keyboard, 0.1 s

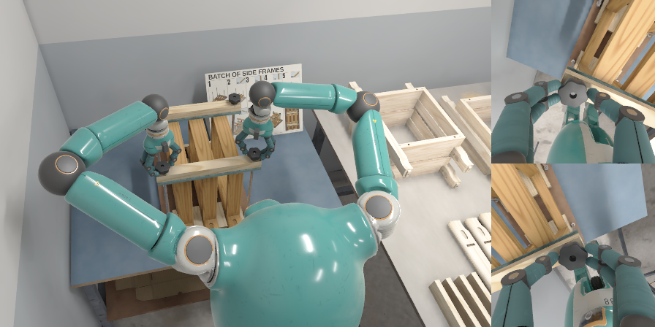R 94 986 889, 0 100 0, 99 0 -14, 39, tips 0 -30 145, 12 26 146, -12 26 146. L -184 988 816, 0 100 0, 81 0 59, 39, tips 0 30 145, 12 -26 146, -12 -27 146. Base. Camera 1360, 5 76 65, 100 -7 0

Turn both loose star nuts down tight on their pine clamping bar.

R> x18 thumb 0 9 -3 index 0 -6 -2 middle 0 -7 -2 L> x18 thumb 0 -4 -2 index 0 3 -1 middle 0 3 -1
